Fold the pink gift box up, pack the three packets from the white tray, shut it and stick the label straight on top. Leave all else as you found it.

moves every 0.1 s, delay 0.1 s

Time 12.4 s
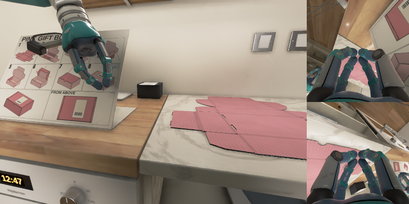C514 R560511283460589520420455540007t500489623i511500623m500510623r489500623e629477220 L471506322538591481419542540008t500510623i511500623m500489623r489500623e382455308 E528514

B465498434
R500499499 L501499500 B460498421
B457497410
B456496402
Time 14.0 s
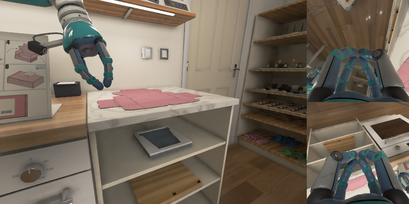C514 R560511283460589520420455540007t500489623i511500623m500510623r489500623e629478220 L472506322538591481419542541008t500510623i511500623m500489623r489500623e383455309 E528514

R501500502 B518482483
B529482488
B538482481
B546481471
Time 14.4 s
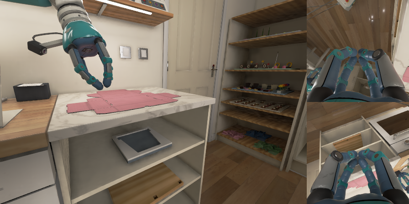C514 R560511283460589520420455540007t500489623i511500623m500510623r489500623e628478220 L472506322538591481419542540008t500510623i511500623m500489623r489500623e381455305 E528514

B553481463
B559480457
B563479453
B565478451
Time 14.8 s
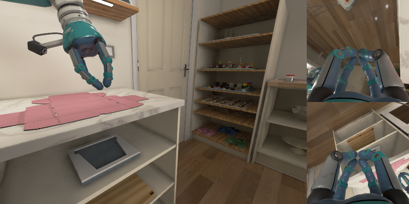C514 R560511283460589520420455540007t500489623i511500623m500510623r489500623e629477220 L472506322538591481419542540008t500510623i511500623m500489623r489500623e383455309 E528514

R501499499 B565477452
B563475455
B558474460
B552473467
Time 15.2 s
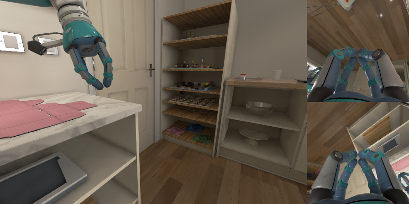C514 R560511283459589520420455540007t500489623i511500623m500510623r489500623e629477220 L472506322538591481419542540008t500510623i511500623m500489623r489500623e383455308 E528514

B544471476
B536470485
B526469495
R498498498 L498498497 B515468506
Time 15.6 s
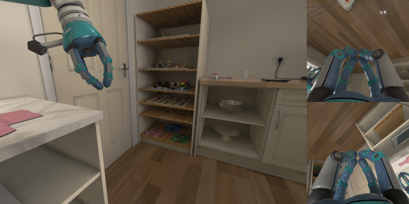C514 R560511283459589520420455540007t500489623i511500623m500510623r489500623e628477219 L472506322538591481419542540008t500510623i511500623m500489623r489500623e382455308 E528514

B505467516
hold
R498498499
hold
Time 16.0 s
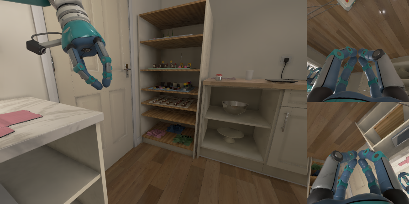C514 R560511283460589520420455540007t500489623i511500623m500510623r489500623e629477220 L472506322538591481419542540008t500510623i511500623m500489623r489500623e383455308 E528514

hold
hold
hold
hold
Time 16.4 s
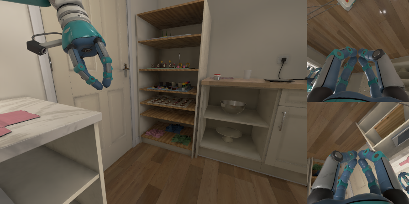C514 R560511283460589520420455540007t500489623i511500623m500510623r489500623e629477220 L472506322538591481419542540008t500510623i511500623m500489623r489500623e383455308 E528514

hold
hold
B500500501
B501500507
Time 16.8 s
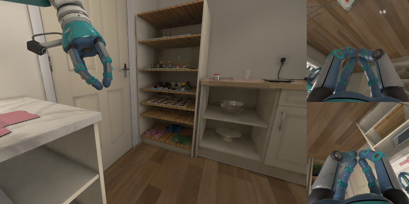C514 R560511283459589520420455540007t500489623i511500623m500510623r489500623e629477220 L472506322538591481419542540008t500510623i511500623m500489623r489500623e383455308 E528514

B502500519
B503500535
L498499499 B504501547
R499499500 L498499499 B505503555
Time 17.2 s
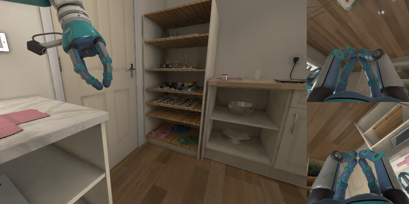C514 R560511283460589520420455540007t500489623i511500623m500510623r489500623e629478220 L472506322538591481419542540008t500510623i511500623m500489623r489500623e383455308 E528514

R499499501 B505504563
B506506568
B507508571
L499499500 B508510570
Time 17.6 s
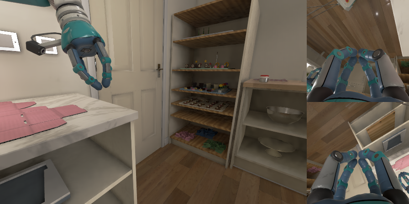C514 R559511284460589520420455540007t500489623i511500623m500510623r489500623e629477221 L471506322538591481419542540008t500510623i511500623m500489623r489500623e382455308 E528514

B508513567
B507515561
B507518555
B507520554
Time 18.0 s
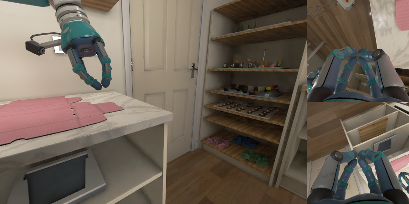C514 R559511283460589520420455540007t500489623i511500623m500510623r489500623e628477217 L471506321538591481419542540008t500510623i511500623m500489623r489500623e384455310 E528514

B508522547
B508524536
L501499500 B506525522
B505527508
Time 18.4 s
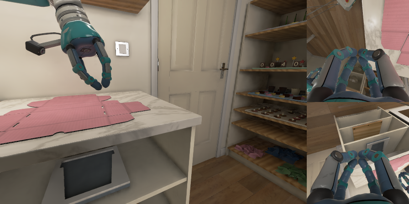C514 R559511283460589520420455540007t500489623i511500623m500510623r489500623e628477220 L471506322538591481419542540008t500510623i511500623m500489623r489500623e382455308 E528514

L500498499 B503527505
B503528502
B505528512
B508528521
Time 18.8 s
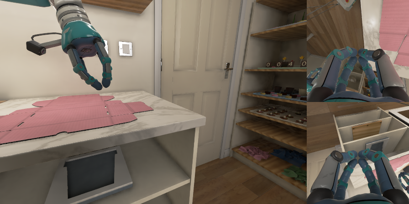C514 R559511283459589520420455540007t500489623i511500623m500510623r489500623e628477221 L471506322538591481419542541008t500510623i511500623m500489623r489500623e382455308 E528514

B510529524
B512530525
B515531530
B517532536
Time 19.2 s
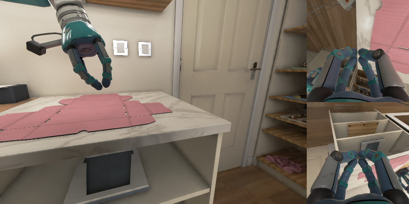C514 R559511284460589520420455540007t500489623i511500623m500510623r489500623e628477217 L471506322538591481419542540008t500510623i511500623m500489623r489500623e384455310 E528514

B518533544
B520535549
B521537553
R499499501 L499499501 B521539556
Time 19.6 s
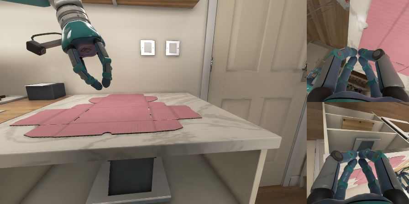C514 R559511284460589520420455540007t500489623i511500623m500510623r489500623e629477220 L471506322538591481419542540008t500510623i511500623m500489623r489500623e382455308 E528514

B521541558
B522543556
B521546555
B520548554
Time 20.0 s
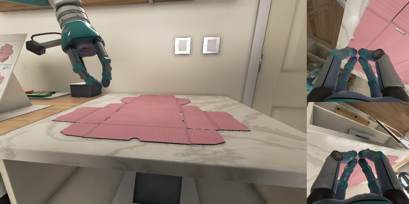C514 R559511284459589520420455540007t500489623i511500623m500510623r489500623e628477220 L471506322538591481419542540008t500510623i511500623m500489623r489500623e382455308 E528514

L499499499 B519550549
B517552542
B514554535
B512556527
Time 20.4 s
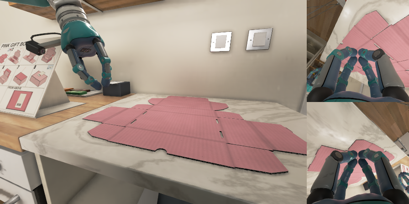C514 R559511284459589520420455540007t500489623i511500623m500510623r489500623e628477221 L471506322538591481419542540008t500510623i511500623m500489623r489500623e382455308 E528514

B509558519
B506559510
R500499499 B503561500
L500498499 B500562490
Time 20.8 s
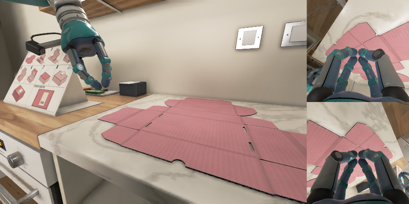C514 R559511284459589520420455540007t500489623i511500623m500510623r489500623e628477219 L471506322538591481419542540008t500510623i511500623m500489623r489500623e382455308 E528514

L500498498
hold
hold
hold
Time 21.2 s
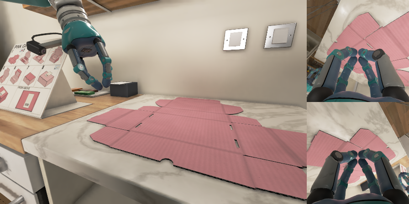C514 R559511284459589520420455540007t500489623i511500623m500510623r489500623e628477220 L471506322538591481419542541008t500510623i511500623m500489623r489500623e382455308 E528514

hold
hold
hold
hold
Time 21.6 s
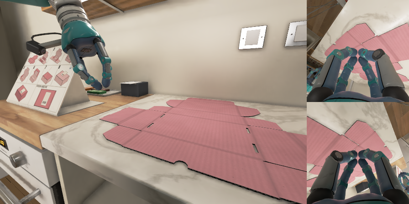C514 R559511284459589520420455540007t500489623i511500623m500510623r489500623e628477221 L471506322538591481419542540008t500510623i511500623m500489623r489500623e381455306 E528514

hold
hold
R499499500 L499499500 B501500500 E491501
R501499499 L501499500 E469502
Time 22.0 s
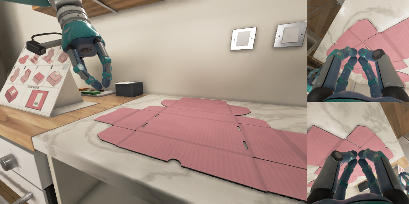C514 R559511284460589520420455539007t500489623i511500623m500510623r489500623e629478222 L470506322538591482419543540008t500510623i511500623m500489623r489500623e383455307 E528514

R506500498500501500500 L508499501500501500500 E441503
R499498498 L499498498 E422503
R494496498 L493498497 E424503
R498499501500499500500 E447502
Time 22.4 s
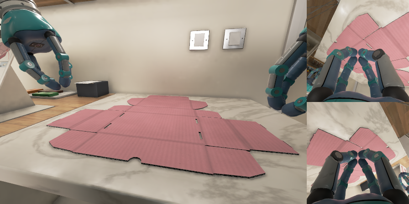C515 R541511298456589508412455516007t500489623i511500623m500510623r489500623e625477258 L445505310542590493411543516008t500510623i511500623m500489623r489500623e364455272 E511515

hold
hold
hold
hold
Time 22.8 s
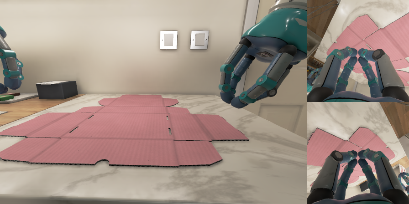C515 R534511302455589503411455507007t500489623i511500623m500510623r489500623e621477270 L438505305542590497410543508008t500510623i511500623m500489623r489500623e360455258 E506515

hold
hold
R497513497 L494519498500499499500
R494528496500499500500 L488540497500498498500
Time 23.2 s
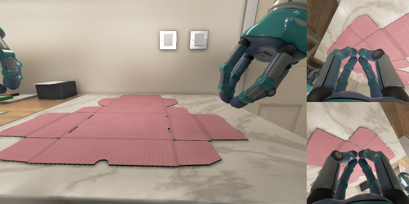C515 R533513302455589503411455506007t500489623i511500623m500510623r489500623e621478270 L436509304543590497410543507008t500510623i511500623m500489623r489500623e360455257 E506515

R492534495500498500500 L486547497500498498500
R492532495500498501500 L487544497500498498500
R495523497 L493531497
R497514499 L499517499500499500500
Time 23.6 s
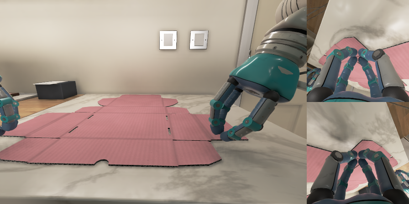C515 R530527300454589502411454504007t500489623i511500623m500510623r489500623e620486270 L432527303546589498411546504008t500510623i511500623m500489623r489500623e358460255 E506515

R498510499 L502511499
R498509499 L502509499
R499505499 L501505499
hold
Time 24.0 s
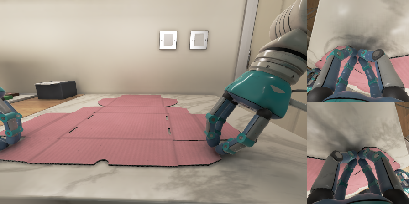C515 R529531300454589502411454504007t500490623i511500623m500510623r489500623e619489270 L432531304546589498411546504005t500508622i511500623m500489623r489500623e358461257 E506515

Lt500503501
Lt500504502
Rt500498501 Lt500505502
hold
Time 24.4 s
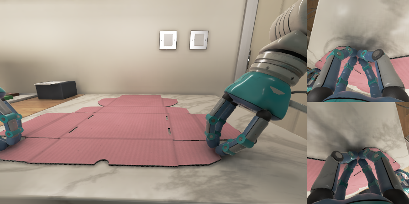C515 R529531300454589502411454504006t500491622i511500623m500510623r489500623e619489270 L432531304545589498411546504005t500508622i511500623m500489623r489500623e358461257 E506515

R500499500 Lt500506502
Lt500506503
Rt500497502 Lt500507503
Lt500507504
R500500500
Rt500496502 Lt500508504
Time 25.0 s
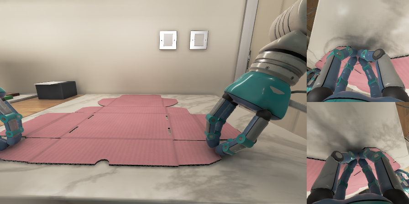C515 R529531300454589502411454504006t500491623i511500623m500510623r489500623e619489270 L432531304546589498411546504006t500509622i511500623m500489623r489500623e358461257 E506515

R498500500 L502500499
R495500501 L504501499t500509504
R493500500t500496502 L506501500
R492500500 L508502500
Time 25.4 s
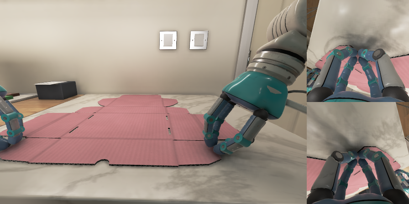C515 R528531301455589502411455504007t500490623i511500623m500510623r489500623e618489271 L434531304545589498411545504008t500510623i511500623m500489623r489500623e358462258 E506515

L509502499
R501501499t500496501 L509502499
R511501499 L516502498
R522501499 L528503498
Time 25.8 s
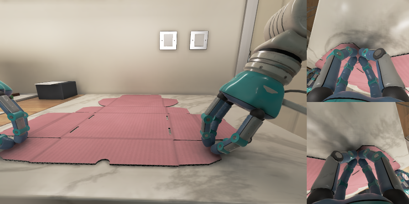C515 R529531301455589502411455504008t500489623i511500623m500510623r489500623e619489271 L437531304545589499411545504009t500512623i511500623m500489623r489500623e360462261 E506515

R528501499 L534503497
R530501498t500497502 L534503497e513507526
R529501498 L534503497e514506526
R530501498 L534503497t500505503e517508527
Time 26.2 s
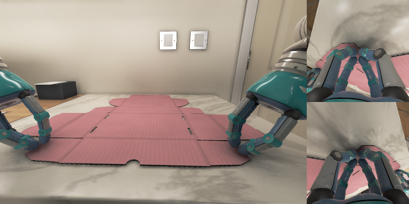C515 R542531300455589502411455504008t500489623i511500623m500510623r489500623e628487262 L450531303545589499411545504009t500512623i511500623m500489623r489500623e365465271 E506515

R525501498 L529503497
R515501499 L521503498
R509501499 L510503499
R509502499500500500500 L501504499
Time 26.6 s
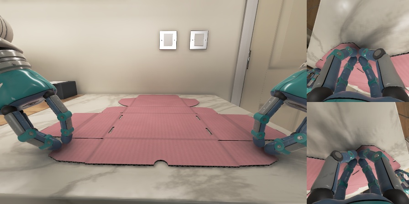C515 R550530300455589502411455504008t500489623i511500623m500510623r489500623e633485256 L458530303545589499411545504009t500512623i511500623m500489623r489500623e369466277 E506515

R508501499t500497502 L497504499t500505503
L497502499t500506503
hold
Rt500495502
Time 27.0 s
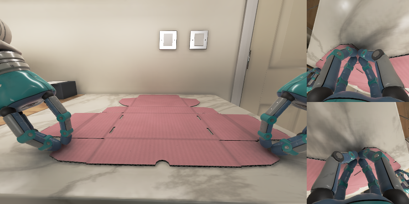C515 R552531299455589502411455504006t500491623i511500623m500510623r489500623e633485254 L457531303545589498411545504007t500509623i511500623m500489623r489500623e368466276 E506515

Lt500508503
R498500500 L500501499
R494500500t500494502 L502501499
R491500500 L504500499t500508503
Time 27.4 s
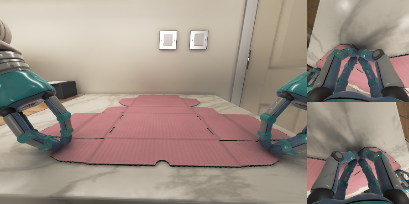C515 R551530300455589502411455504008t500489623i511500623m500510623r489500623e633485255 L457531303545589499411545504008t500510623i511500623m500489623r489500623e368466276 E506515

R490500500 L506500498t500508503
R492499500500499504500 L505499498499500496500
R495497500500499512500 L502497498499500488500t500505502
R498496500501500517500t500500501 L500496499499500483500t500502501
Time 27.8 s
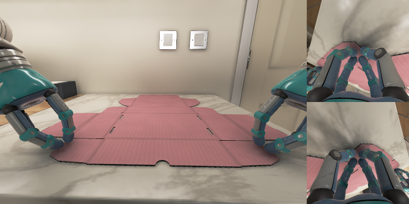C515 R549529300449586502414449504013t500484625i511500623m500510623r489500623e633486254 L459529302552585498415552504014t500516625i511500623m500489623r489500623e367467274 E506515

R499494499501500518500t500503500 L499494499499500483500
R498492500501500517500t500505499 L500492499500500484500t500497500
R498490500501500515500t500507498 L501490500500500486500t500495498
R497488499501500511500t500509497 L502488500500500489500t500491497
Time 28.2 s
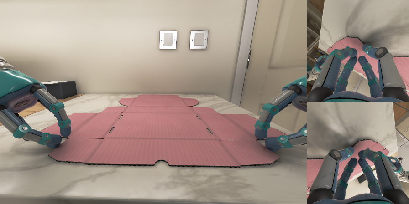C515 R549526300430572503428430503016t500481626i511500623m500510623r489500623e637490247 L458526302570572497428570503019t500522627i511500623m500489623r489500623e362469267 E506515

R494488499500500507500t500511496 L505487499500500493500t500488496
R492490499500500504500t500512495 L507490499500500496500t500486495
Rt500513494 Lt500485494
Rt500511495 Lt500485494
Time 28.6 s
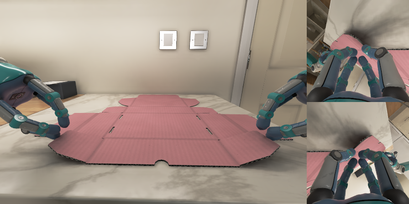C515 R549522300427568504432427503007t500490623i511500623m500510623r489500623e638489246 L458523303573568497432573503012t500515625i511500623m500489623r489500623e361468265 E506515

Rt500507497 Lt500488495
Rt500502500 Lt500494498
Rt500501500 L505501499t500498500
Rt500500501
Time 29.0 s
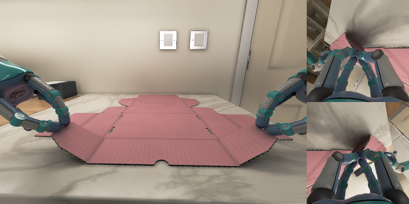C515 R549522300427568504432427503003t500494620i511500623m500510623r489500623e638490246 L459522303574568497432574503003t500506620i511500623m500489623r489500623e361468265 E506515

R494499499t500499501 L506499499t500500501
R492495499500500500500t500498502 L509495499500501500500t500501502
R490493500500500499500t500497502 L511493499500501501500t500502502
R489493500500499498500t500496503 L512493499500500502500t500503503
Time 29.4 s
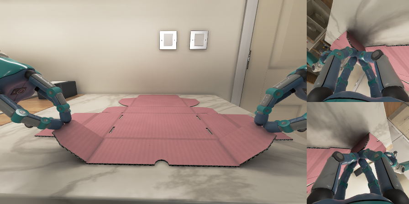C515 R547520300427569504431427503003t500494621i511500623m500510623r489500623e637488247 L460520303573568497432573503003t500505621i511500623m500489623r489500623e361467266 E506515

R488493500500499498500t500495503 L513493499500500503500t500504503
R487493500499500497500t500494504 L514494499499500503500t500506503
R485494500499500496500t500492504 L515495499499500504500t500507503
R483495500500500494500t500491504 L516496498500501506500t500508504
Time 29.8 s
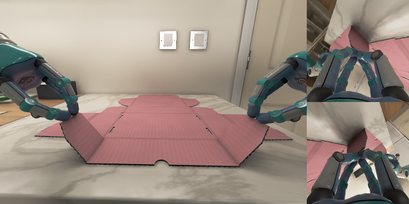C515 R543516300431572503428431503002t500494621i511500623m500510623r489500623e635486253 L464516302569572498428569503003t500505620i511500623m500489623r489500623e364465270 E506515

R481496500500500492500t500490505 L519496498500501508500t500509504
R479497500499500490500t500489505 L521497498499501510500t500510505
R475499500499499490500t500488506 L524499498499500510500t500511505
R471502500499499491500t500487506 L529502497500500509500t500513506e530493531
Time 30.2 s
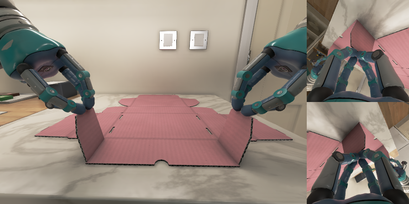C515 R536514301440580503420440503002t500494620i511500623m500510623r489500623e630482260 L471514302560580498420560504003t500505620i511500623m500489623r489500623e370463278 E506515

R472506500499500493500t500485507 L528506497500500507500t500514506
R478510500499500496500t500484507 L521510497499500505500t500515507
R483513500499500497500t500483508 L517512497499500504500t500516507e520497516
R485515500499500497500t500481508 L515514497499501503500t500517508e527474512
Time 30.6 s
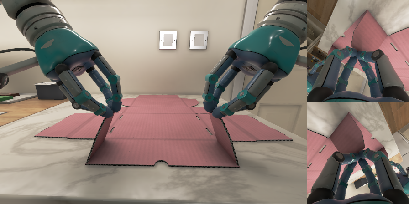C515 R524516301447585503415447503002t500495620i511500623m500510623r489500623e619481272 L483516302553585498416553504002t500505620i511500623m500489623r489500623e384461290 E506515

R486520499t500480508 L515519497t500518508e533453508
R486524499t500479508 L514522498t500513505e542452507
R490526500t500491503 L510523500500499502500t500506502e540463506
R491518500t500499500 L507517501t500499500e534474504
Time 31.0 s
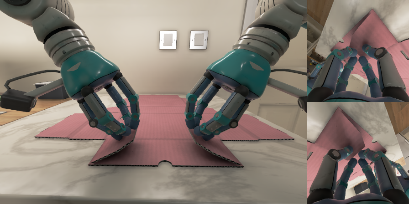C515 R519524301448586502414448503020t500477628i511500623m500510623r489500623e614484275 L489524301552585497415552504019t500521627i511500623m500489623r489500623e396446293 E506515

R495504499501501501500t500504499 L502503499500500499500t500496499e517483499
R498489498500500503500t500502500 L500487499500500497500t500496499
R501478499500500504500t500503500 L497477501500500496500t500496498
R504473499500500504500t500505499 L495473499500500495500t500495498
